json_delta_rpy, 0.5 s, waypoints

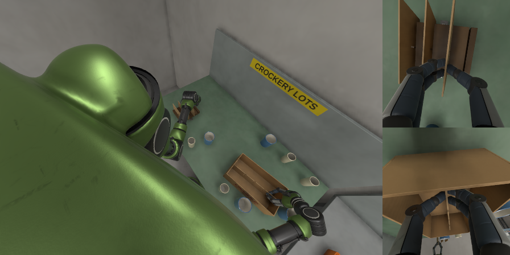R 418 -267 76, -10 37 -92, -99 -8 8, 0, tips 0 -8 145, 12 7 146, -12 7 146. L 513 502 100, -2 32 -95, 98 -16 -8, 0, tips 0 7 144, 12 -7 146, -12 -7 146. Base. Camera 78 48 921, 33 34 -88, 72 -70 0

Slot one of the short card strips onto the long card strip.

{"right": {"position": {"x": 0.0, "y": -0.2, "z": 0.0}, "rotation": {"roll": 0.1, "pitch": 0.0, "yaw": 0.0}, "thumb": {"thumb_x": 0.0, "thumb_y": 9.1, "thumb_z": -4.0}, "index": {"index_x": 0.0, "index_y": -8.9, "index_z": -4.0}, "middle": {"middle_x": 0.0, "middle_y": -7.9, "middle_z": -3.9}}, "left": {"position": {"x": -17.8, "y": -79.0, "z": 86.6}, "rotation": {"roll": 0.1, "pitch": 0.7, "yaw": -8.3}, "thumb": {"thumb_x": 0.0, "thumb_y": -20.5, "thumb_z": -11.8}, "index": {"index_x": 0.0, "index_y": 16.0, "index_z": -8.2}, "middle": {"middle_x": 0.0, "middle_y": 16.2, "middle_z": -8.6}}, "base": {"forward": 0.1, "left": 0.1, "turn_left": 0.0}}
